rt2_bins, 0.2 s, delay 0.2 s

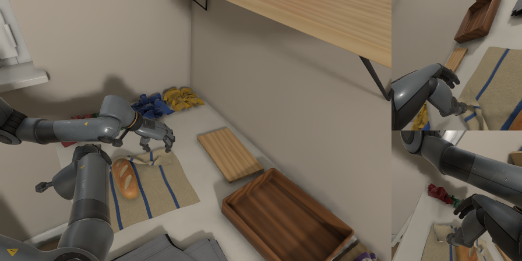R 329 125 96, 9 40 -91, 22 89 41, 50, tips 17 14 123, 27 80 125, 6 80 125, -16 80 121. L 557 126 99, 10 22 -97, -96 28 -4, 49, tips 17 -14 124, 27 -80 125, 6 -80 125, -16 -80 121. Camera 405 -538 740, 31 70 -64, 92 -38 3

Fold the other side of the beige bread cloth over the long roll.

0 128 122 129 128 127 126 121 128 128 128 128 128 128 128 128 128 128 128 128 128 128 128 128 128 128 124 128 128 128 128 128 128 128 128 128 128 128 128
